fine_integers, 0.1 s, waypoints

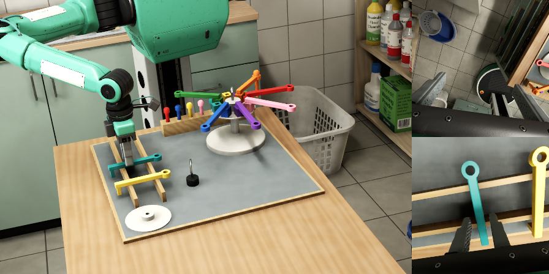R 556 -380 925, 1 0 -100, 99 -15 1, 30. L 569 347 1239, 0 0 -100, 0 -100 0, 110. Base. Camera 2109 -819 1794, -81 35 -46, 44 89 -9
55558,-37954,92472,23757,20419,56,2982,56867,34707,123853,-31415,-12,28,11000,0,0,0

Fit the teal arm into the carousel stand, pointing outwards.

55548,-37930,91188,23674,20606,109,2982,56849,34726,123850,-31416,-13,12,11000,6,-35,6
